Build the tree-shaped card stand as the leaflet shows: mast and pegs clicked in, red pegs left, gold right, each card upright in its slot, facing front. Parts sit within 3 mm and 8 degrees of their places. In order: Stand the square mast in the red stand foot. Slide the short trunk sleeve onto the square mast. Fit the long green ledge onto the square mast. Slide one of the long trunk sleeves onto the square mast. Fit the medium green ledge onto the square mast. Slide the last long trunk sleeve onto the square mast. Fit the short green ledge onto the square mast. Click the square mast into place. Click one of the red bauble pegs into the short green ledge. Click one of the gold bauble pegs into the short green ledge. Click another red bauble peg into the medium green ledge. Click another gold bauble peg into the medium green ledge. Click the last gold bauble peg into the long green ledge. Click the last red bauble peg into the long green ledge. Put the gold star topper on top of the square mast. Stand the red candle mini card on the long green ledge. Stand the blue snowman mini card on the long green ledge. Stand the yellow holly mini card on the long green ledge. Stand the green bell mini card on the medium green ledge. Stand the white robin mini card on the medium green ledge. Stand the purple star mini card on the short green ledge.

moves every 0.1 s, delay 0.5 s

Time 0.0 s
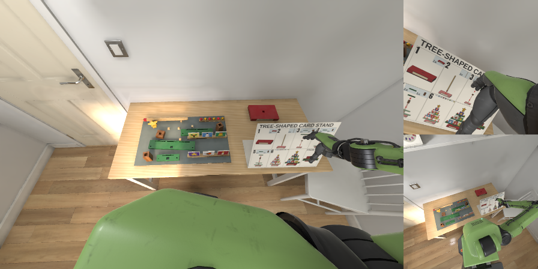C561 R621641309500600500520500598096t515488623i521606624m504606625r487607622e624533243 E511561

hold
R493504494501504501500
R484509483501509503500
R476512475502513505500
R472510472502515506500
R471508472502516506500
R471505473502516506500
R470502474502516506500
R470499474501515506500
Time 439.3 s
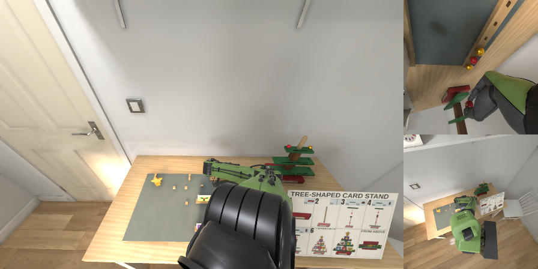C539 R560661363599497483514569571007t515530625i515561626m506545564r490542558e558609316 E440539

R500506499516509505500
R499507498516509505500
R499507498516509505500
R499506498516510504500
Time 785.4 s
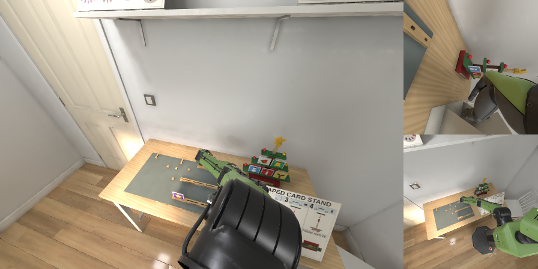C539 R542680365547558434582498557011t515528624i515564625m506544575r490541566e525617323 E440539

R499500499 B500500577
B500500577
B500500574
B500500570
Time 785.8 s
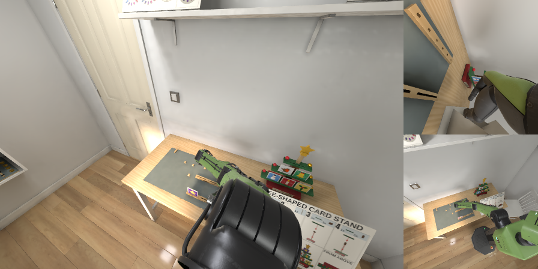C539 R542679365547558434582498557011t515528624i515564625m506544575r490541566e524617323 E440539

B500500563
R501500500 B500500554
B500500544
B500500533
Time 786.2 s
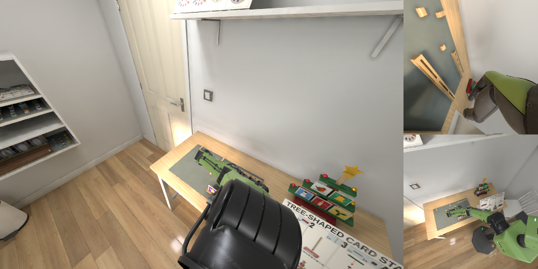C539 R542679364547558434582498557011t515528624i515564625m506544575r490541566e525617323 E440539

R501500500 B500500522
hold
R501500500
hold
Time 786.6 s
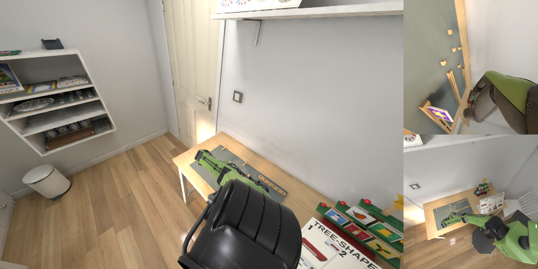C539 R542679364547558434582498557011t515528624i515564625m506544575r490541566e526617323 E440539

hold
hold
hold
R503517500502500503500i499502500
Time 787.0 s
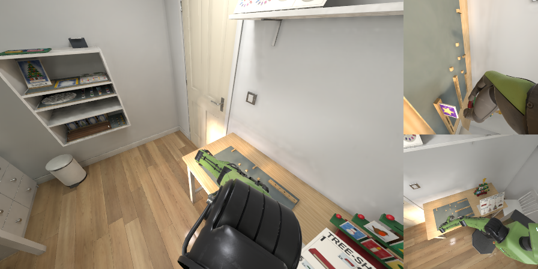C539 R542679364547558434582498557011t515528624i515564625m506544575r490541566e528617323 E440539

R507533498503499505500
R511534489501499503500i500501500
R514526483500499500500t500499500
R513520482499500499500
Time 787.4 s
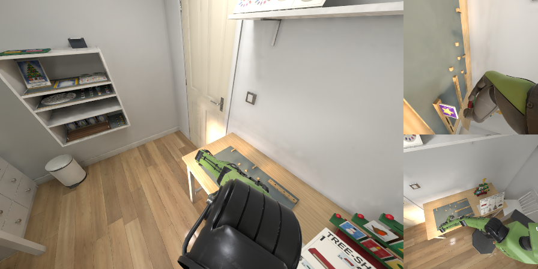C539 R542679364547558434582498557011t515528624i515564625m506544575r490541566e528617323 E440539

R510514485499500499500
R507510489
R505508492
R503504496500500500500
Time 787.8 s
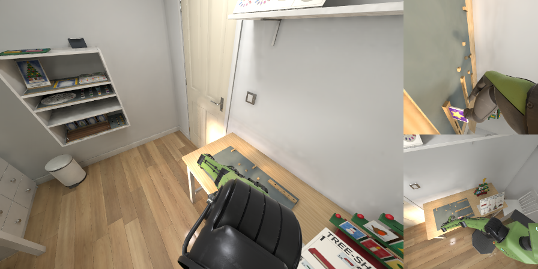C539 R546691361545561435582501558011t515528624i515565625m506544575r490541566e526620320 E440539

hold
hold
hold
R500500500
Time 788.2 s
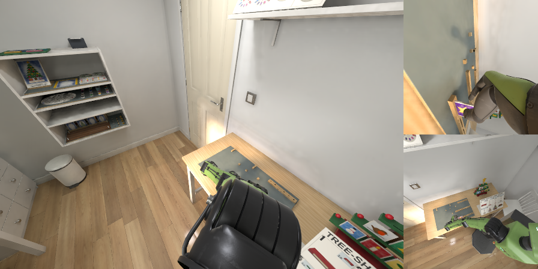C539 R550697356546560435582500558012t515528624i515565625m506544575r490541566e527622317 E440539

Rt501504500i500497500
Rt500505500i500496500
Ri500496500
Rt500504500i500495500
Rt500504500i500495500
Ri500495500
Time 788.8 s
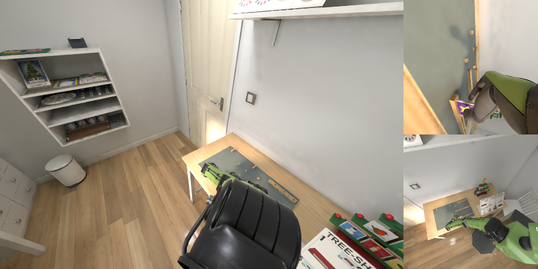C539 R550698355546560434582500558011t515528624i515565625m506544575r490541566e527622317 E440539

Rt500504500i501495500
Rt500504500i501495500
Rt500504500i501495500
Rt500504500i500496500
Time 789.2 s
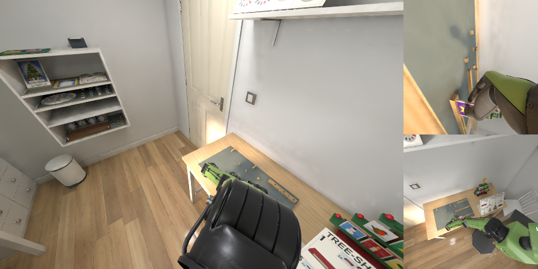C539 R550698355546560434582500558003t515534624i516559626m506544575r490541566e527622317 E440539

Rt500503499i500496498m500500499
Rt501507497i501492496m500500497r500500498
Rt501509496i502491496r500500497
Rt501512496m500500497
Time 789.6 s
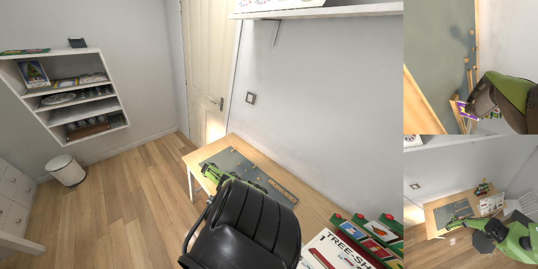C539 R550698355546560434582500558000t515537624i517554626m506544575r490541566e527622317 E440539

Rt501511497i502490497m500500497r500500497
Rm500500497r500500497
Ri502488496m500500497
R500499500t501509497i501488496m500500497r500500497
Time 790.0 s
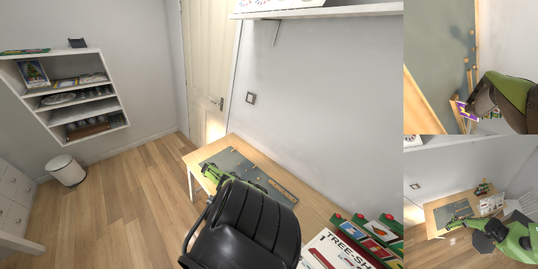C539 R550698355546560434582500558000t515538624i516553625m506544572r490541564e527622317 E440539

R500497500500500499500
R499495500m500500497r500501497
R499492500499500498500
R498488500499499498500t501510497m500500497r500501498
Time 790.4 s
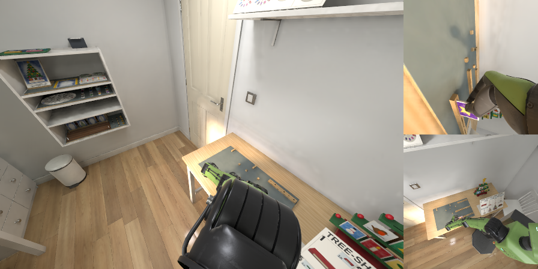C539 R550698355546560434582500558000t515539624i517553626m506544569r490541560e527622317 E440539

R498483500499499497500
R497478501498499496500
R495474509499496498500m500501499r500501499
R493471519501491500500
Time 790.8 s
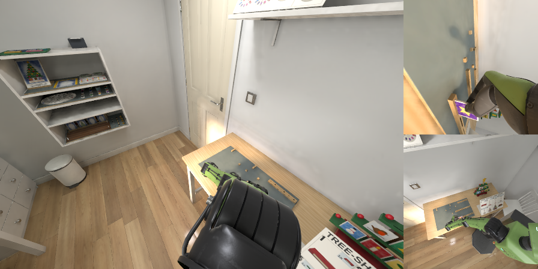C539 R550696355547559434582499558000t515538624i516553626m506544565r490541557e528622317 E440539

R492467527501486502500
R493464532500483503500
R494461534498483502500
R494459533497483500500
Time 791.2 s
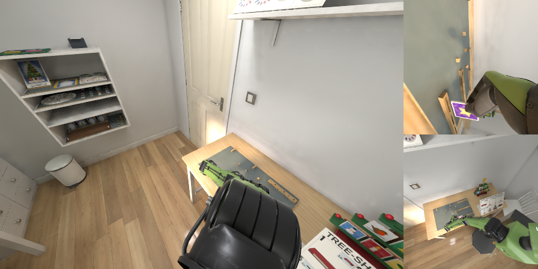C539 R549687357552556435579496561000t515538624i516552626m506544563r490542556e533621317 E440539

R492460530497482500500
R491461528497481499500
R489464526498482499500
R488467525499482499500
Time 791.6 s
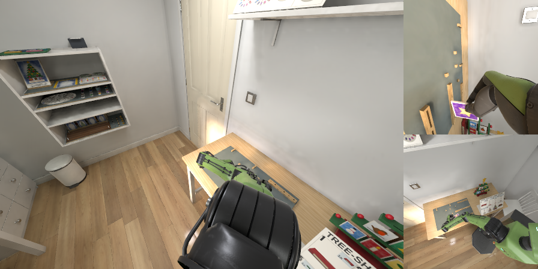C539 R546672371564558449563499578000t515538624i516552626m506545563r490543555e540614321 E440539

R486469522499482498500
R486471518499483498500
R491482510499490498500
hold
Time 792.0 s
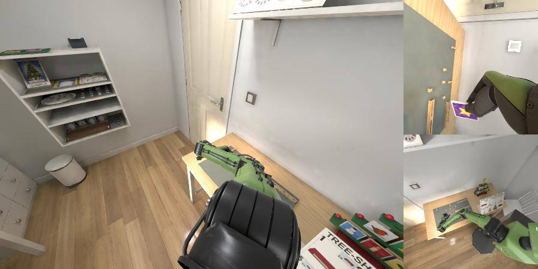C539 R543655384576555466540502592000t515538624i516552626m506545563r490543555e545606327 E440539

hold
hold
B500500498
B500500492
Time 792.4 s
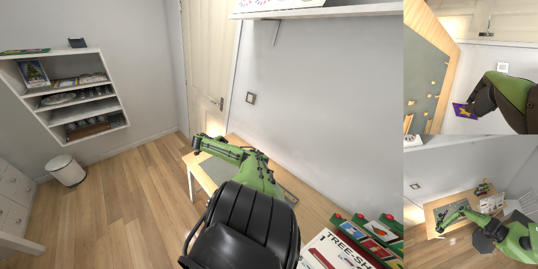C539 R538643392583553483518503598000t515538624i516552626m506545563r490543555e548600330 E440539

B500500482
B500500472
B500500463
R501500500 B500500455
B500500447
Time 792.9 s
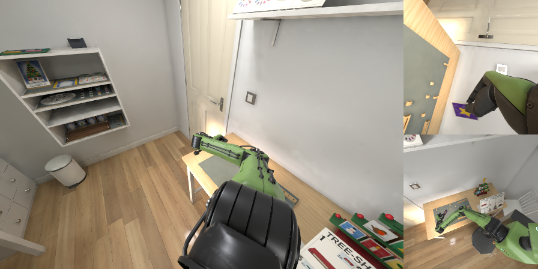C539 R538643392583553483518503598000t515538624i516552626m506545563r490543555e548600330 E440539

B500500440
R501500499 B500500435
B500500430
B500500425
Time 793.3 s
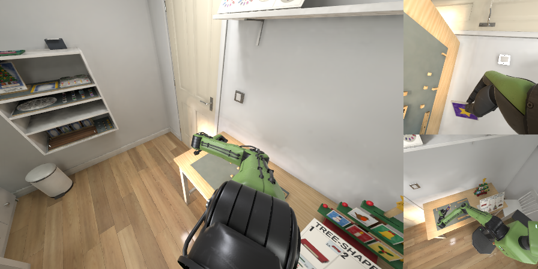C539 R538643392583553483518503598000t515538624i516552626m506545563r490543555e548600330 E440539

B500500421
B500500419
B500500419
B500500418
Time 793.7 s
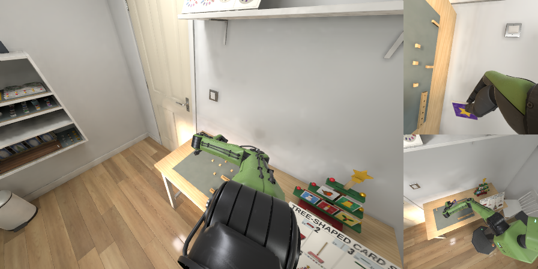C539 R538644392583553483518503598000t515538624i516552626m506545563r490543555e548600330 E440539

B500500420
B500500422
B500500425
B500500429
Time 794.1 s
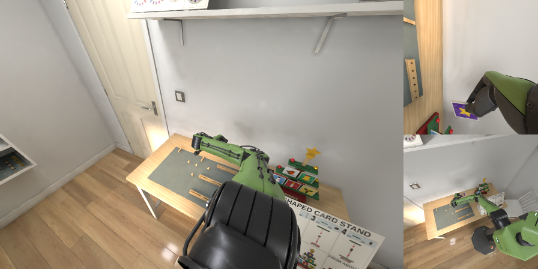C539 R538644392583553483518503598000t515538624i516552626m506545563r490543555e548600330 E440539

B500500436
B500500442
B500500449
B500500457
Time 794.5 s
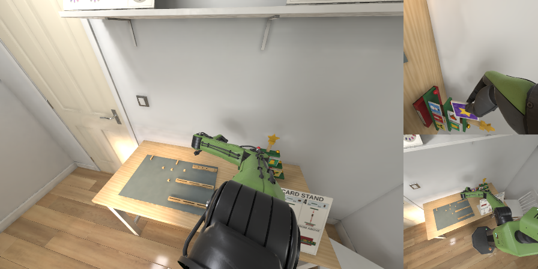C539 R538644392583553483518503598000t515538624i516552626m506545563r490543555e548600330 E440539

R499499500t503510497i502490496 B500500466
B500500475
B500500484
R498499500 B500500493
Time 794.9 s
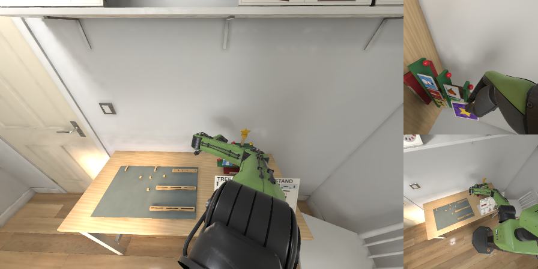C539 R538644392583553483518503598000t515538624i516552626m506545563r490543555e548600330 E440539

hold
hold
R500500499
hold
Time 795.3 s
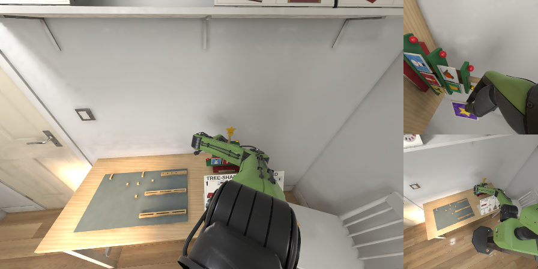C539 R538644392583553483518503598000t515539624i517553626m506545563r490543555e548600330 E440539

hold
hold
R500501500
R500507500e500507500
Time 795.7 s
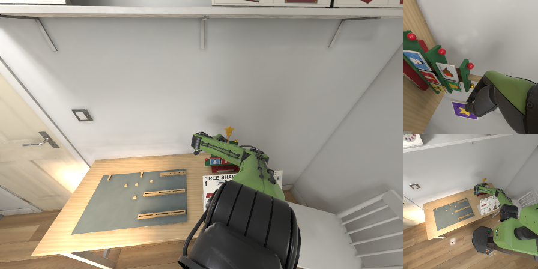C539 R538643392583553483518503598000t515539624i517553626m506545563r490543555e548600330 E440539

R500513499e500514500
R499513500e500514500
R499507501
hold
R500500499
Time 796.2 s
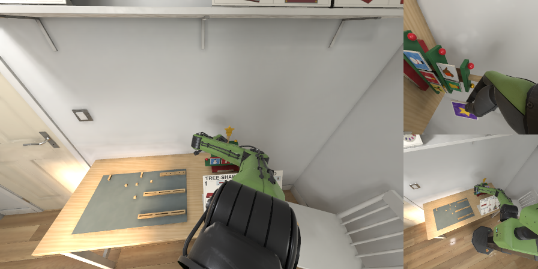C539 R538644392583553483518503598000t515539624i517553626m506545563r490543555e548600330 E440539

hold
hold
R498487505504494499500
R496474509509488497500
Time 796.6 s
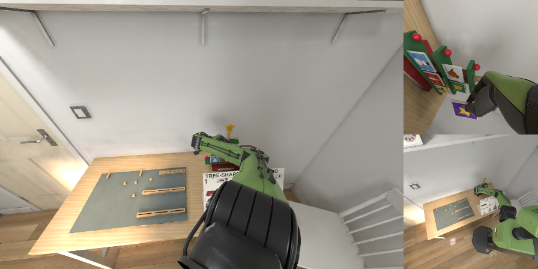C539 R538643392583553483518503598000t515539624i517553626m506545563r490543555e548600330 E440539

R492470509510486497500
R490475509508486498500
R491486515504490500500
R495498521500495502500
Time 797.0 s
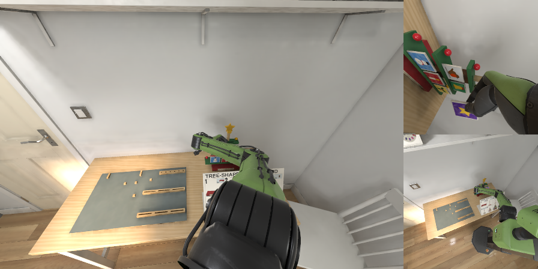C539 R538642393584553487515500599000t515539624i517553626m506545563r490543555e550599330 E440539

R498504522497498502500
R500505517497499502500
R500504512498500502500
R500502509499500502500
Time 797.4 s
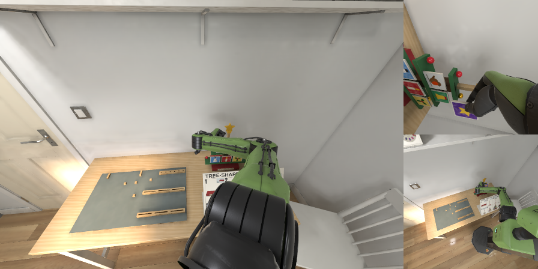C539 R534631399586551509496489599000t515539624i517553626m506545563r490543555e554589333 E440539

hold
hold
hold
R500500500
